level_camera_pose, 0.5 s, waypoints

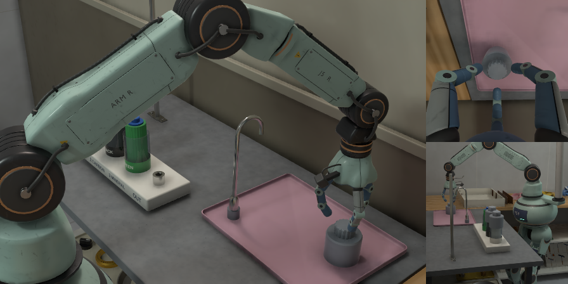R 278 714 976, 0 100 -1, -12 1 99, 58, tips 0 -37 146, 32 18 146, -32 19 147. Base. Camera 1647, 0 49 87, 100 0 0
R569678494500600499488501599058t500500500i500500500m500500500 B500500500

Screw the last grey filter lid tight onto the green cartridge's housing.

R570686495500600499488501599058i501499500m500501500
